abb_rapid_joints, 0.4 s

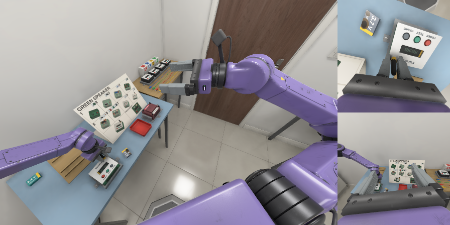R joints 163 86 51 138 106 36 -14, 420 -130 513, 59 78 -21, 81 -57 14, 94. L joints 112 50 45 110 76 69 -96, 461 238 73, 0 0 -100, -76 65 0, 22. Torso joints 832. Base. Head -19 48. Camera 125 -26 696, 63 -22 -74, -33 -95 0
T_ROB_R: MoveAbsJ [163.2,86.4,51.3,138.1,105.8,36.4,-13.6], vmax, fine, tool0;
T_ROB_R: g_MoveTo 94.0;
T_ROB_L: MoveAbsJ [111.7,49.6,44.6,110.2,75.6,68.7,-95.8], vmax, fine, tool0;
T_ROB_L: g_MoveTo 21.8;
Set_torso [831.9];
Set_base [0.0,0.0,0.0];
Set_head [-19.0,47.9];

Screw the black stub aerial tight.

T_ROB_R: MoveAbsJ [163.2,86.3,51.3,138.2,105.8,36.3,-13.5], vmax, fine, tool0;
T_ROB_L: MoveAbsJ [108.7,51.5,48.6,110.3,72.3,71.9,-33.2], vmax, fine, tool0;
Set_base [0.2,0.0,0.0];
